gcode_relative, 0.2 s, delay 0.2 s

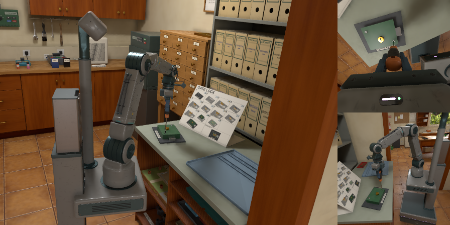R 365 388 203, 0 1 -100, -14 -99 -1, 32. Base. Camera -32 -1118 750, 25 91 -35, 97 -24 7

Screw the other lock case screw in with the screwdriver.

G91 G1 X1.5 Y2.2 Z6.9 A-0.6 B0.0 C4.9 S21.8
